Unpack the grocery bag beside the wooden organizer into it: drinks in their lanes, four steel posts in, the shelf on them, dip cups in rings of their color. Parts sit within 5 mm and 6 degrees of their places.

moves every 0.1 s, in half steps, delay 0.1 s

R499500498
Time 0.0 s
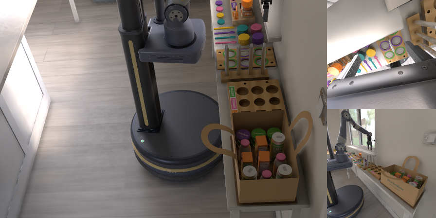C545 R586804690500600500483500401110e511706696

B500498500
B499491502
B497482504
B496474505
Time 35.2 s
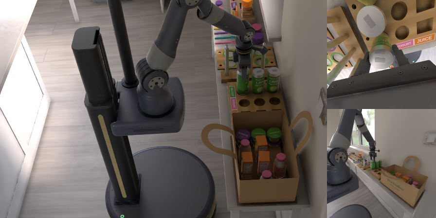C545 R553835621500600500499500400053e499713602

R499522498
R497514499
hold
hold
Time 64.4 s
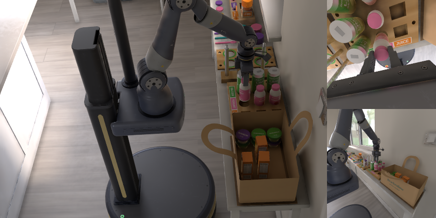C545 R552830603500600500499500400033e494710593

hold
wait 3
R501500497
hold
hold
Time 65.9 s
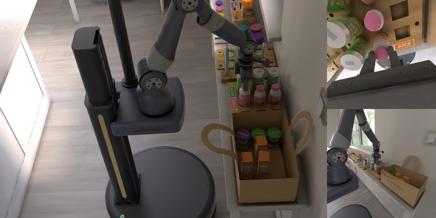C545 R552836602500600500499500400033e499712594

R497522499
R499514498
hold
hold
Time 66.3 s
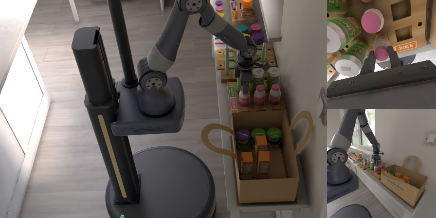C545 R552839602500600500499500400033e501713594

R499500498500500500510
R499500498500500500508
hold
hold
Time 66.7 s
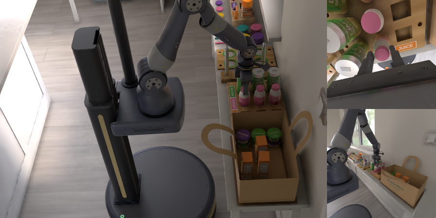C545 R552839602500600500499500400041e501713594

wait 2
R498476497
R499452491
R502434468501500497500
R505428441500498496504
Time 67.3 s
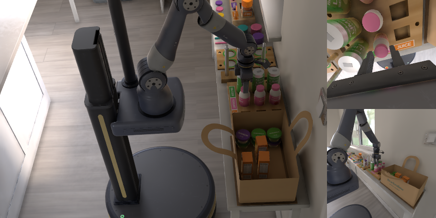C545 R552834602500600500499500400041e498711593

R508444412
R510466392501498497503
R511482382500496496500
R510490380500496496503
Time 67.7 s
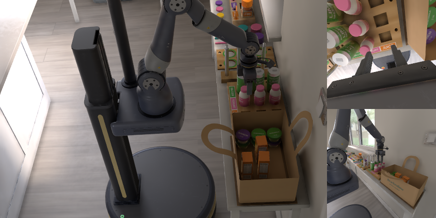C545 R554822581503600501501501400048e489707583

R511496377500498496500
R510500380499498494503
R510502380499496494500
R510506380498496497503
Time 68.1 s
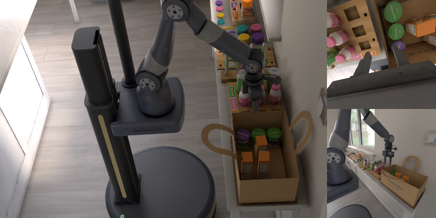C545 R557821557506600501503501400054e490708576

R510518387498498497500
R511528396500498496500
R507532429
R504532463
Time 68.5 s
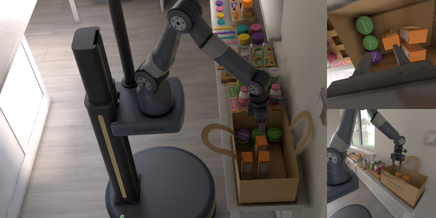C545 R559825530510600502505501400057e497714562

R501520486497500499500
hold
R498500501499500498500
hold
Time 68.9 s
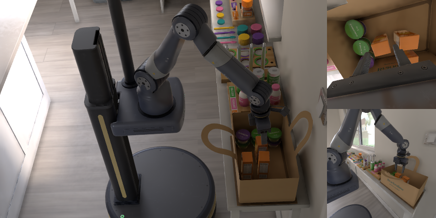C545 R560829527510599501505500400057e499716561

hold
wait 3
R499498503
hold
hold
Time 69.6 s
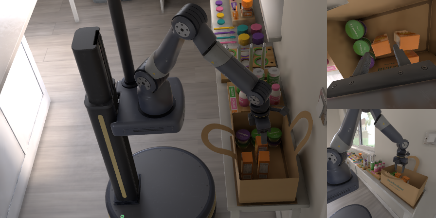C545 R560829528510599501505500400057e498716561

R498500501
hold
R498508501
R500524500
R500540500
R500548500
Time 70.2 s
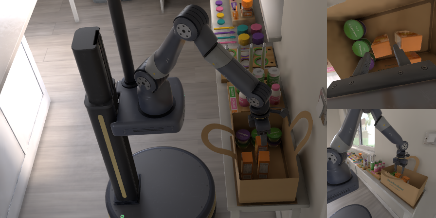C545 R560833528510599501505500400057e500717560

R498546501
R498532501
R500516500
R500506500
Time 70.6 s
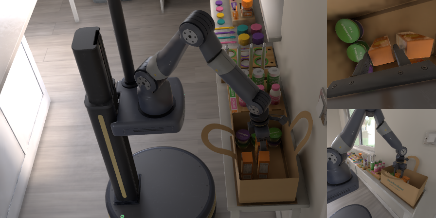C545 R560842528510599501505500400057e505721557

hold
hold
R498498501500500500489
hold
hold
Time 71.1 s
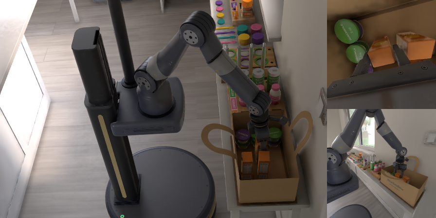C545 R560842528510599501505500400050e505721557

hold
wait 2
R498476501
R498450501
R500418500
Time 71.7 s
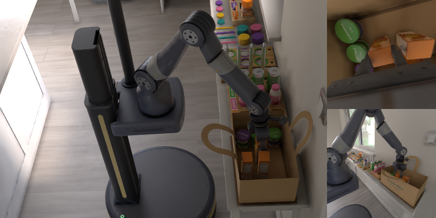C545 R560838528510599501505500400047e502719559

R501396502
R505384513
R513392530
R525404555500502500500
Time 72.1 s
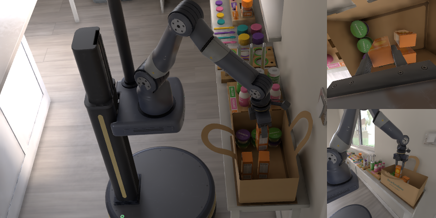C545 R561816530510599501505500400047e492711567

R535424575500504500500
R542446591
R547464600500502500500
R549482603500504500500
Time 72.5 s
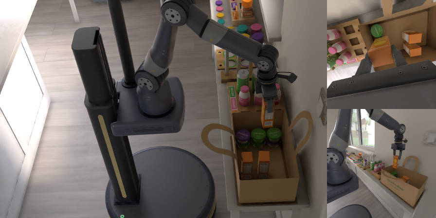C545 R568802545510599500504500400047e490709573

R549496606
R547516603501504497500
R546534598501504497500
R539560582
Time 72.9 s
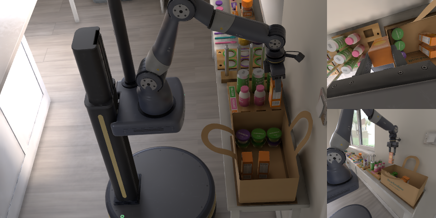C545 R578801568510599500501500400047e495710581

R530584563500502500500
R517596536
R506600518
R499578503
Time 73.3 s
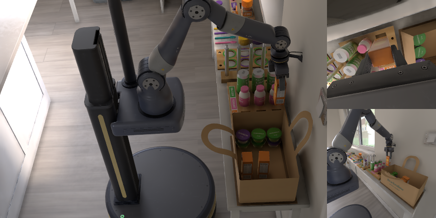C545 R586821583510599499499499400047e509718585

R497552499
R496522498
hold
R499498498
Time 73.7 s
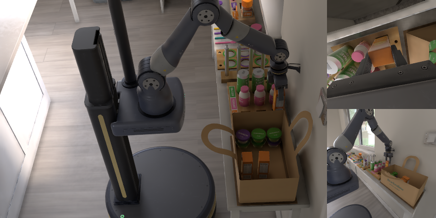C545 R586831583510599500499500400047e513720585

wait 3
R496496498
R498496497
hold
hold
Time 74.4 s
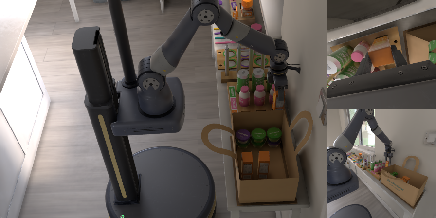C545 R586831583510599500499500400047e513720585

hold
R497502499
R496506500
R497512499
R497516499
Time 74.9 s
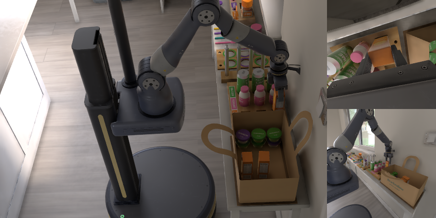C545 R585833583510599500499500400047e514721585

R497520499
R498524501
R498526501
R497522499
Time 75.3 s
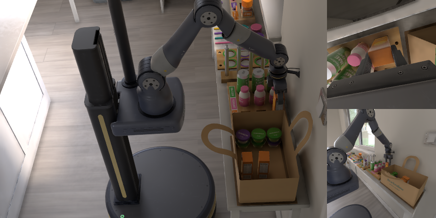C545 R585838583510599500499500400047e516723585

R499512498
hold
R497498499
hold
hold
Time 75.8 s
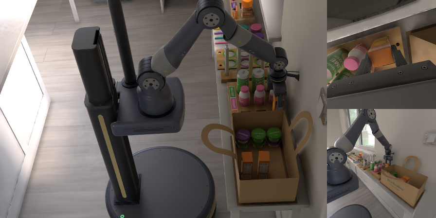C545 R585841583511599500499500400047e517724585

hold
R497500499500500500508
hold
hold
R500498500
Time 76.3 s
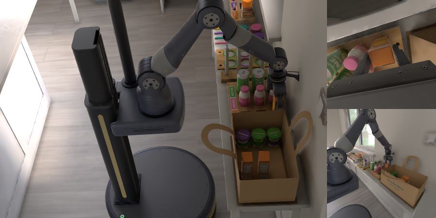C545 R585841583511599500499500400055e517724585

hold
hold
hold
R497476499
R497450495
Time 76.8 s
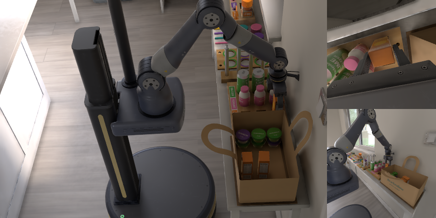C545 R585840583510599500499500400055e517724585

R490426483
R480418466501500502500
R462432439
R449452414500502504500
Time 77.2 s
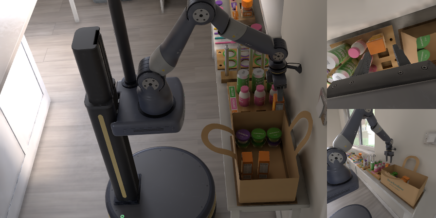C545 R581823575510599500499500400055e506716582

R442474402
R439490397500500504503
R438496395499500505500
R440498394499500505500
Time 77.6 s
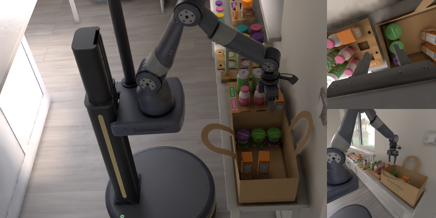C545 R570820556507600500498501400058e500713576

R437502393500502504500
R438504395500502504500
R438506395499500505500
R441510396499500505500
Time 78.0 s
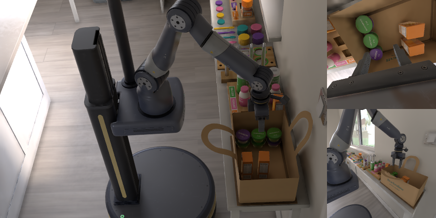C545 R555821529503600501498501400058e494712564

R445520403499502505500
R447528410
R462532436499500503500
R481532467
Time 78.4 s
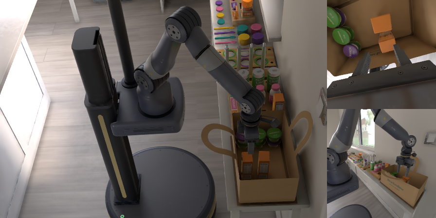C545 R544826511501600501497501400058e493716555

R493520488
hold
hold
hold
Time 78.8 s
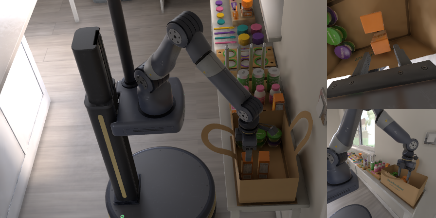C545 R543829509500600500497500400058e494717553

hold
R499500503
R502500503
R501500502
hold
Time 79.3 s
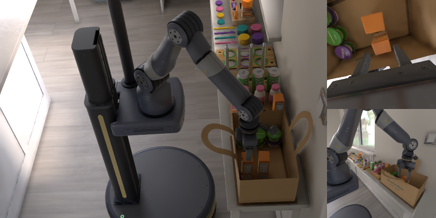C545 R544829509500600500497500400058e494717553

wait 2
R498516501
R498534501
R498546501
R500548500
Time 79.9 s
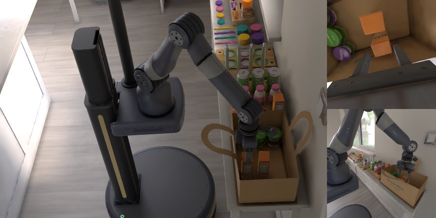C545 R544834509500600500497500400058e497719551

R498540501
R498524501
R498510501
hold
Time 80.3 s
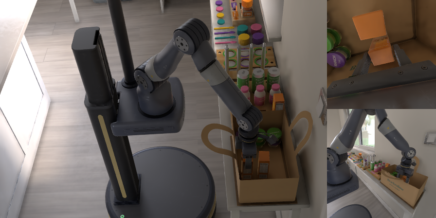C545 R544841509500600500497500400058e499722549

R500500500
R500500500500500500488
hold
hold
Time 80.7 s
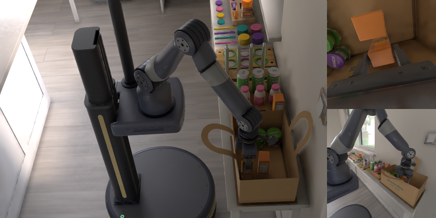C545 R544842509500600500497500400049e500722548

R498498501500500500497
hold
hold
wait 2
R500476500
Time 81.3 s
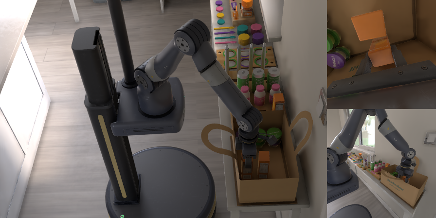C545 R544842509500600500497500400047e500722548

R501448502
R499416503
R501394509
R508386525
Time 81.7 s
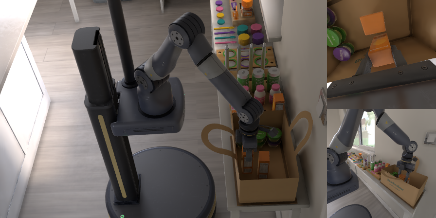C545 R544825510500600500497500400047e493715555

R516394546
R524414572
R531428591
R532448602
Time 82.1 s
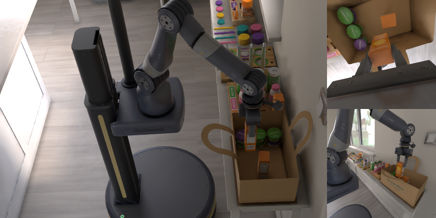C545 R548807522500600500497500400047e487710564

R534464601
R531478588500498500500
R524488572
R520492560
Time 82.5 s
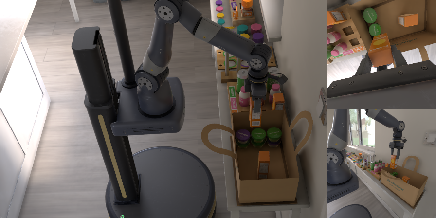C545 R555800543500600500498500400047e485707574

R519496556
R524498572
R532502593
R537516606
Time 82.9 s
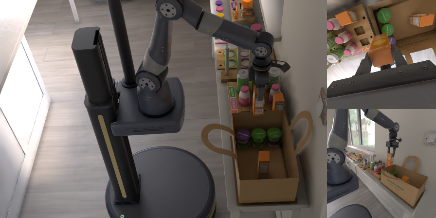C545 R561800561500600500498500400047e486707580

R536534604500498500500
R531558591
R524582572
R514598543
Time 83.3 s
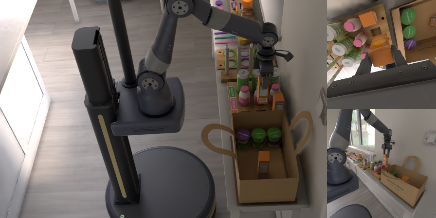C545 R568812581499600500499500400047e496710585

R506602518
R499582503
R499552498
R496524498
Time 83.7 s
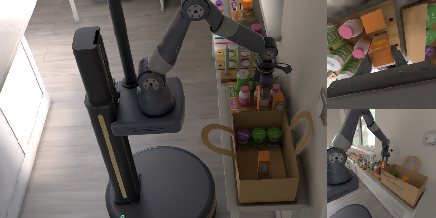C545 R569829584499600500499500400047e504715585

hold
hold
hold
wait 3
R498498497
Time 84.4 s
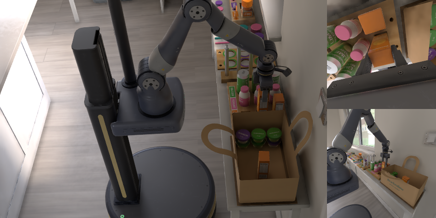C545 R569831583500600500499500400047e506716585

hold
hold
hold
R498500501500502500500
R498506501500504500500
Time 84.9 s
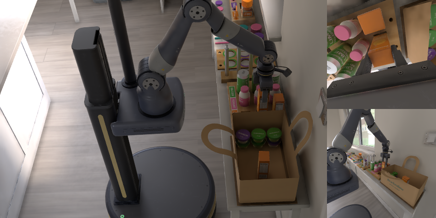C545 R569832583500600500498500400047e506716585

R498512501500504500500
R499516498
R499520498
R497524499
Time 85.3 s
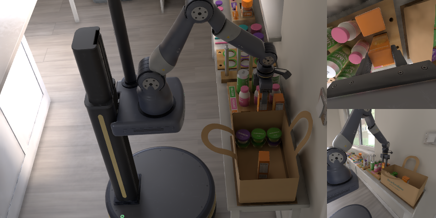C545 R569836583500600500496500400047e509717585

R497524499
R497522499
R497514499
hold
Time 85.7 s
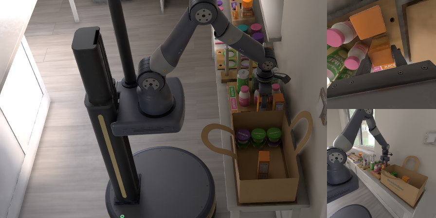C545 R569841583500600500496500400047e511719585

hold
R500500500500500500508
hold
hold
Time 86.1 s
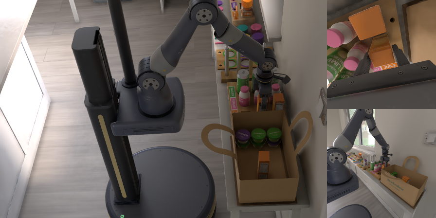C545 R569841583500600500496500400055e511720585

R497498499
hold
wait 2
R499474498
R500446496
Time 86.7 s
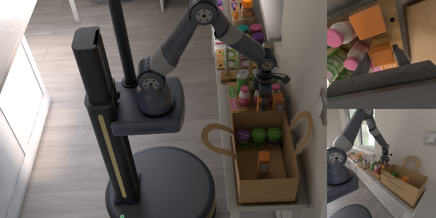C545 R569839583500600500496500400055e510719585

R495424480
R492418458500502500500
R488434425
R486456397500504500503
